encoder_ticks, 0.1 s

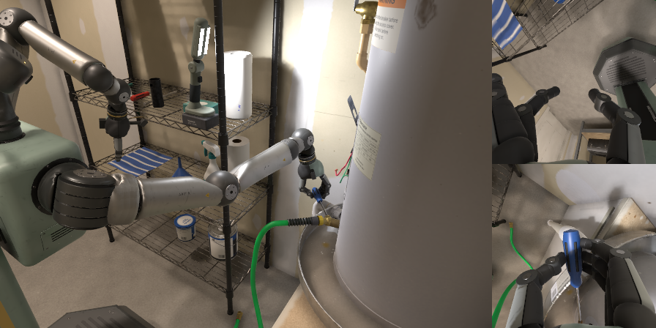R joints 66 18 -5 35 0 -88 41, 781 -483 685, 18 -25 -95, 55 -77 31, 18, tips 0 -19 144, 23 16 146, 0 17 146, -23 17 146. L joints 149 10 -116 122 -71 46 -116, 383 107 866, 1 31 -95, -55 -79 -27, 45, tips 0 33 145, 23 -103 129, 0 -30 146, -23 -101 131. Torso joints 459. Camera -194 -815 1355, 73 49 -48, 55 -83 0
2800,2254,1993,2445,2050,1052,2516,18,0,-19,144,23,16,146,0,17,146,-23,17,146,3746,2166,727,3434,1244,2576,725,45,0,33,145,23,-103,129,0,-30,146,-23,-101,131,459

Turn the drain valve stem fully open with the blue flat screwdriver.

2799,2260,2001,2448,2049,1038,2512,3,0,10,129,23,1,140,0,1,140,-23,1,140,3747,2166,729,3435,1243,2577,727,45,0,33,145,23,-102,130,0,-30,146,-23,-104,128,460
